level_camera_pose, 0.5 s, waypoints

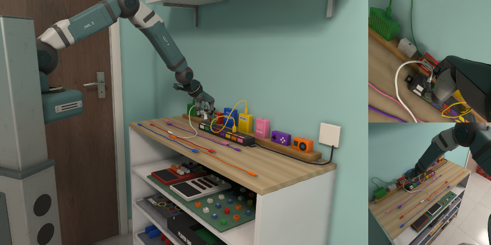R 98 319 1379, 4 100 5, 85 -6 52, 5, tips 18 32 107, 18 59 108, 6 45 63. Base. Camera 376, 0 24 97, 100 -1 0
R525580595504600505585494552005t500500500i500500500m500500500 B500500500

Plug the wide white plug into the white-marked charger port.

R528580596505600507585492552000t500504498i501496498m500500502
